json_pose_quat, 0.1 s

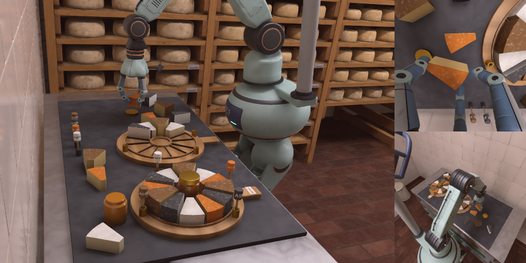R 463 1 912, 0 -1 -100, 51 86 -1, 58, tips 0 -69 147, 18 10 147, -19 10 146. Base. Camera 723 1294 1359, -34 -86 -39, -94 33 8
{"arm": {"position": [0.463, 0.001, 0.912], "rotation": [0.003, 0.267, 0.964, -0.006], "gripper": 0.058, "thumb": [0.000, -0.069, 0.147], "index": [0.018, 0.010, 0.147], "middle": [-0.019, 0.010, 0.146]}, "base": [0.000, 0.000, 0.000]}

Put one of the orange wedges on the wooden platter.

{"arm": {"position": [0.448, 0.064, 0.917], "rotation": [0.001, 0.173, 0.985, -0.001], "gripper": 0.043, "thumb": [0.000, -0.060, 0.148], "index": [0.017, 0.005, 0.145], "middle": [-0.018, 0.004, 0.145]}}
